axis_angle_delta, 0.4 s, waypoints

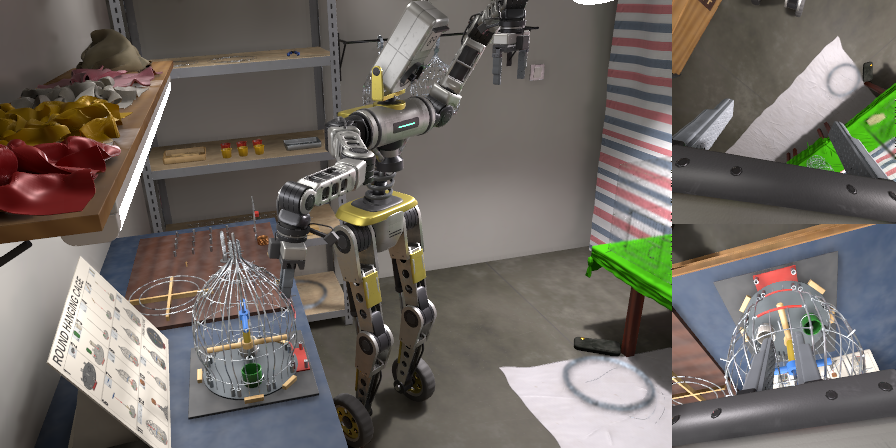R 382 -698 195, -8 -20 -98, 88 -48 2, 21. L 377 138 531, 0 0 -100, 0 100 0, 110. Base. Camera 1285 -1311 791, -70 60 -38, 67 74 -6

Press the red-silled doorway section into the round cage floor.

right position: -0.1 0.0 0.1; rotation: 0.03 1.00 0.01 0.5; gripper: 3.6
left position: 0.1 -0.2 0.0; rotation: 0.91 0.41 -0.03 0.2
base: 0.0 0.0 0.0
